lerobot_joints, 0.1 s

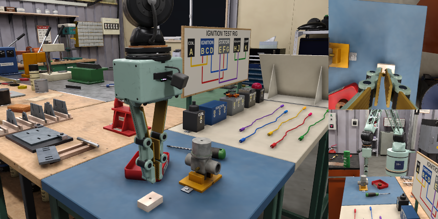R joints 36 43 102 0 34 -123, 661 -463 84, 0 0 -100, -100 5 0, 8. Torso joints 163. Camera 272 -836 359, 73 63 -25, 65 -76 -1
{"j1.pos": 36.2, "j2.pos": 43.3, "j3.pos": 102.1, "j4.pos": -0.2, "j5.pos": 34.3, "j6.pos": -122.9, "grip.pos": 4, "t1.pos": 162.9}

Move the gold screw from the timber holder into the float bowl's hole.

{"j1.pos": 35.6, "j2.pos": 42.6, "j3.pos": 99.0, "j4.pos": -0.1, "j5.pos": 38.1, "j6.pos": -132.9, "grip.pos": 4, "t1.pos": 162.8}
